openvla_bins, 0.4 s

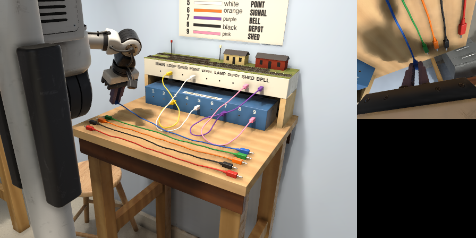R -217 -67 1052, -31 71 63, -71 26 -65, 11. Base. Camera 407, 1 -92 -38

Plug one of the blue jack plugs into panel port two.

137 103 124 128 180 150 0 128 128 128
